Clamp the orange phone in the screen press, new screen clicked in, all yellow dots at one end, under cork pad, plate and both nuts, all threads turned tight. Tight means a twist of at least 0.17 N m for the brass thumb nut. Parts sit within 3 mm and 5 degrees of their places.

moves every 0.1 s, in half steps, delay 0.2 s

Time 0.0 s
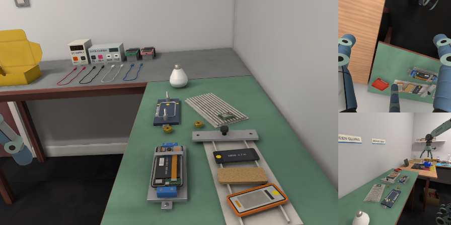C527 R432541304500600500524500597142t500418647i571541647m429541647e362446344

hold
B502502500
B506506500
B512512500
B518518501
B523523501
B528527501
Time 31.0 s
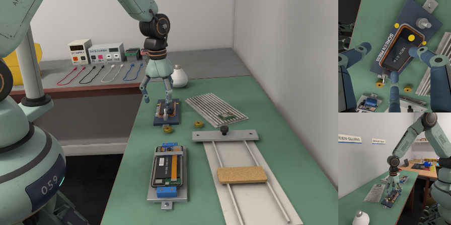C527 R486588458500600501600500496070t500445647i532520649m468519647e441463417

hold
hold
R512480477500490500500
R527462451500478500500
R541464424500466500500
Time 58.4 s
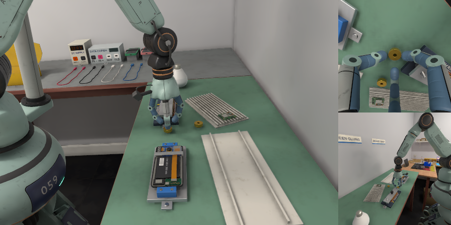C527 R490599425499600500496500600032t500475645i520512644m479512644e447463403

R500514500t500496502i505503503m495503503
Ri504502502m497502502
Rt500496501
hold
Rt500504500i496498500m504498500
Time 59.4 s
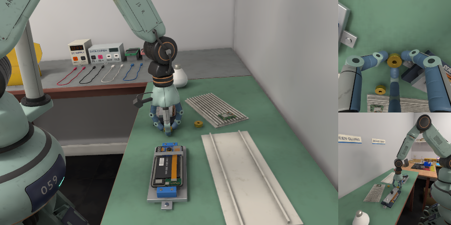C527 R490602425500600500496500600027t500478646i519511647m482510647e449465404

Rt500504498i494496497m506496497
Rt500511494i484491491m517490490
R500498500t500517491i477487485m524486484
R500478503t500514493i482490489m519489489
R501456504500498500500i483489490m518490490
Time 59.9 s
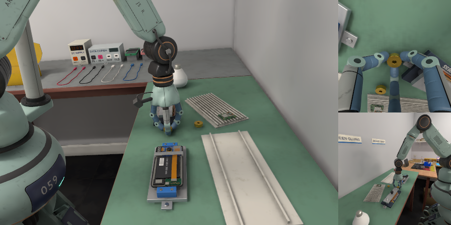C527 R490602425500600500496500600022t500480646i516510646m484509646e449465404

R498438504500484500500t500514493
R498434504500464500500t500516493i482488489m520490489
R498448513500438500500t500518492i480486487m523488487
R500470521500418500500t500519490i477485485m525487484
R499484527500410500500t500520489i477485484
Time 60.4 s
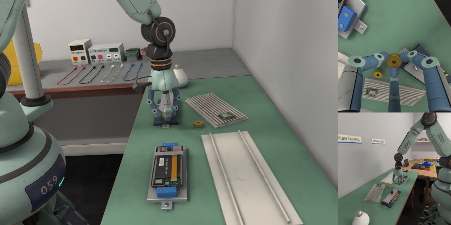C527 R489587427500600500470500595021t500480646i516510646m484508646e440458401

R498490525500406500500
R498494525500406500500
R496496527500408500500
R498498528502406499500
R498498528502408499500
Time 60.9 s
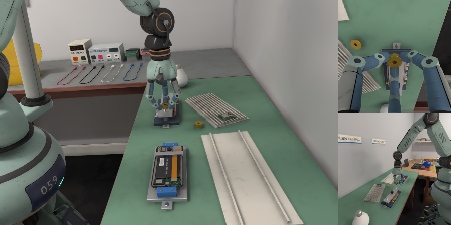C527 R489585434500600500408500538021t500481645i516510646m484509646e439457404

R496500527500416500500
R497504524500430500500
R499512517502450499500
R501518510502470499500
R500512506500486500500
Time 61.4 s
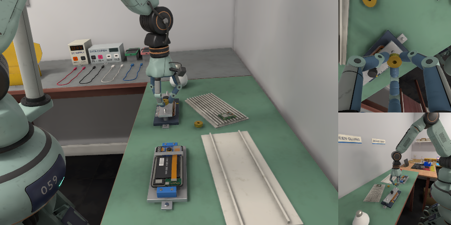C527 R488586440500600500405500469021t500481645i516510646m484509646e440459407

R500504503500496500500
R500500500
hold
hold
hold
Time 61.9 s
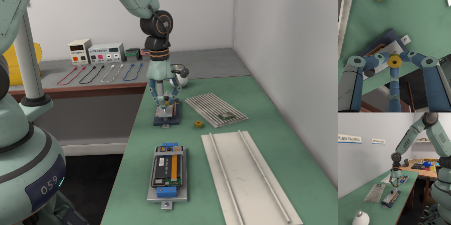C527 R488587441500600500407500463021t500481645i516510646m484509646e441459408

R499504498
R497508497498500501500
R499510498
R500510500
R500510500
R500512500
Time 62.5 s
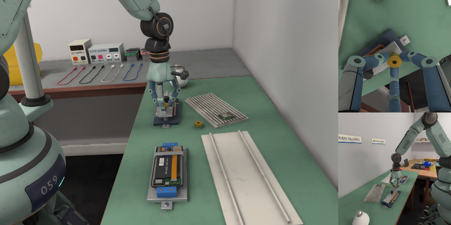C527 R488589441500600500407499463021t500481645i516510646m484509646e442460408

R500512500
R500510500
hold
hold
hold
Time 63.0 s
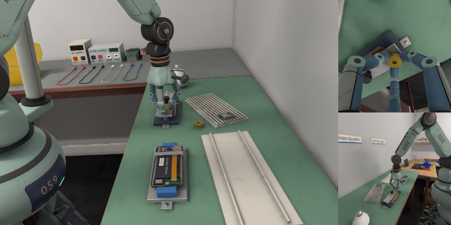C527 R488592441500600500407500463021t500481645i516509646m484509646e443462409

R500500500500546500500
R500500500500592500500
R500502500500610500500
R502502499500610500500
R502500499500608500500
R500500500500612500500
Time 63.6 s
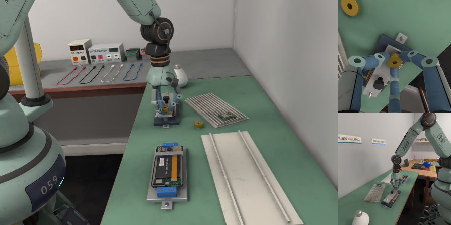C527 R488592441500600500403500526021t500481645i516509646m484509646e443462409

R499502498500612500500
R499502498500610500500
R499500498498610501500
R499500498498612501500
R499502498500610500500
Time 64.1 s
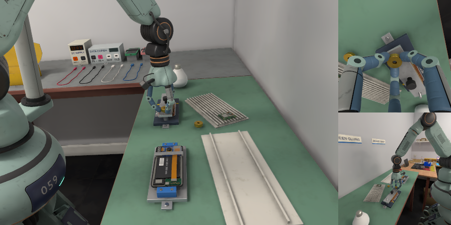C527 R488592441500600500484500599021t500481645i516509646m484509646e443462409

R499500498500610500500
R499500498500608500500
R499502498500610500500
R499500498500610500500
R500500500500610500500
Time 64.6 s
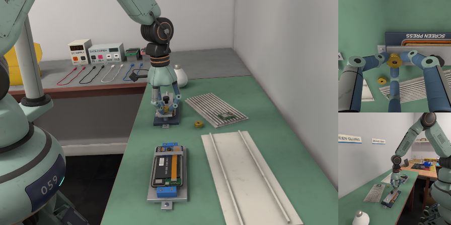C527 R488592441500600500569500572021t500481645i516509646m484509646e443462409

R500502500500610500500
R500500500500604500500
R500500500500564500500
R500500500500524500500
hold
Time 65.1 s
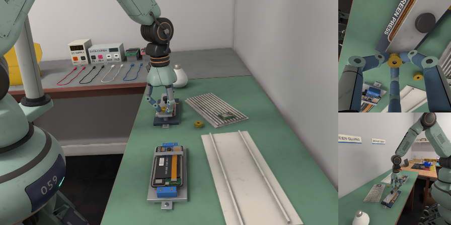C527 R488592441500600499599500483021t500481645i516509646m485509646e443462409

hold
R498498501t500514494i481488489m519489489
R498496501500494500500t500505498i493496497m507496497
R498498501500458500500t500499500i501500500m499500500
R497498500500420500500t500497500i503501500m498502500
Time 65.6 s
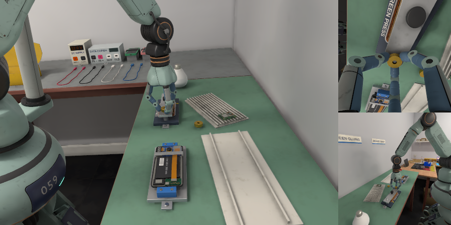C527 R488592441500600499598500481022t500481646i516510646m484509646e443462409

R497498500500404500500t500495500i505502500m497503500
R498500501501400502500t500491501i508503500m492505500
R500500500500398500500t500493500m492505499
R500500500500400500500t500496500
R500500500500400500500t500499500m498501500
